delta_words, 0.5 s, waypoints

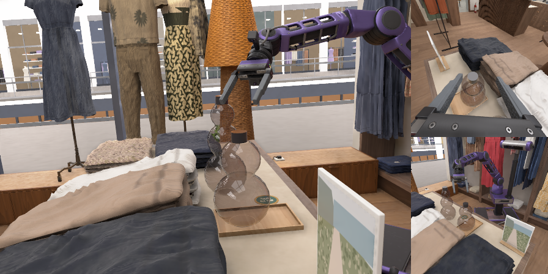R 79 97 835, -43 56 -71, -85 1 53, 80. Camera 401, -1 22 98, 100 6 0

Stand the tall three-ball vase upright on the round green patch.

R left 16 up 43 away 128 cw 7
